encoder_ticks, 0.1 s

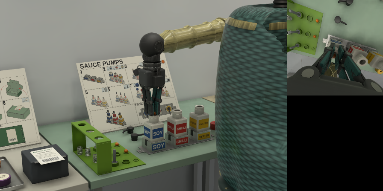R joints 94 22 86 119 92 86 -84, 549 97 151, 0 0 -100, 0 -100 0, 12. Torso joints 652. Camera -858 918 660, 84 -47 -27, -49 -87 -1
3122,2300,3025,3398,3098,3024,1094,12,652

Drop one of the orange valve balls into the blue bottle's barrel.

3123,2299,3025,3398,3098,3024,1094,27,652
